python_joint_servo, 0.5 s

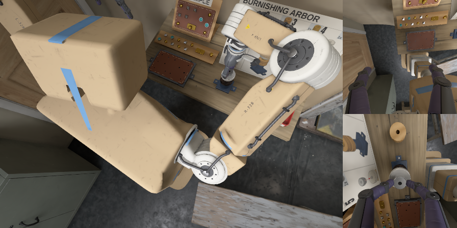R joints 132 14 -127 103 -56 33 0, 395 -175 145, 0 0 -100, -100 8 0, 25, tips 0 -21 146, 0 21 146. L joints 168 22 -132 100 -84 65 -126, 309 269 358, 0 0 -100, 0 -100 0, 126, tips 0 75 146, 0 -74 147. Torso joints 481. Base. Camera -3 -258 848, 16 26 -95, 53 -84 -14
right.servo_j([2.304, 0.245, -2.224, 1.789, -0.986, 0.573, -0.003])
right.gripper.move(0.025)
right.move_thumb(0.000, -0.021, 0.146)
right.move_index(0.000, 0.021, 0.146)
left.servo_j([2.925, 0.389, -2.302, 1.747, -1.460, 1.129, -2.200])
left.gripper.move(0.126)
left.move_thumb(0.000, 0.075, 0.146)
left.move_index(0.000, -0.074, 0.147)
torso.move(0.481)
base.move(0.000, 0.000, 0.000)

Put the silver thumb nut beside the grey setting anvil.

right.servo_j([2.304, 0.244, -2.221, 1.784, -0.994, 0.577, -0.445])
right.gripper.move(0.010)
right.move_thumb(0.000, -0.005, 0.140)
right.move_index(0.000, -0.002, 0.137)
left.servo_j([2.923, 0.387, -2.305, 1.742, -1.460, 1.129, -2.204])
